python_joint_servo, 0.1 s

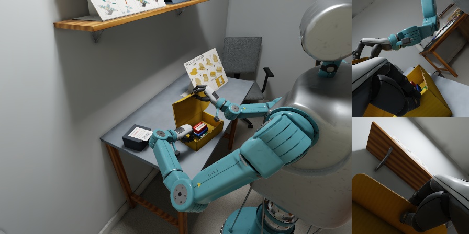R joints 35 19 -59 100 -80 -47 105, 569 -20 238, 94 26 -23, 24 0 97, 0, tips 16 39 124, 21 51 126, 5 51 124. L joints 34 35 -32 85 107 -70 -78, 451 123 85, 1 -51 -86, 0 86 -51, 0, tips 14 -38 123, 22 -47 124, 4 -48 125. Torso joints 337. Base. Camera -21 625 734, 61 -53 -60, -68 -73 -5
right.servo_j([0.607, 0.340, -1.032, 1.742, -1.395, -0.820, 1.836])
right.gripper.move(0.000)
right.move_thumb(0.016, 0.039, 0.124)
right.move_index(0.021, 0.051, 0.126)
right.move_middle(0.005, 0.051, 0.124)
left.servo_j([0.591, 0.608, -0.554, 1.482, 1.874, -1.230, -1.359])
left.gripper.move(0.000)
left.move_thumb(0.014, -0.038, 0.123)
left.move_index(0.022, -0.047, 0.124)
left.move_middle(0.004, -0.048, 0.125)
torso.move(0.337)
base.move(0.000, 0.000, 0.000)

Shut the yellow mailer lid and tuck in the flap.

right.servo_j([0.593, 0.329, -1.061, 1.663, -1.532, -0.853, 1.968])
right.move_thumb(0.019, 0.071, 0.107)
right.move_index(0.018, 0.027, 0.113)
right.move_middle(0.004, 0.043, 0.119)
left.servo_j([0.591, 0.602, -0.561, 1.465, 1.868, -1.233, -1.363])
left.move_thumb(0.014, -0.041, 0.122)
left.move_index(0.023, -0.049, 0.124)
left.move_middle(0.004, -0.046, 0.125)
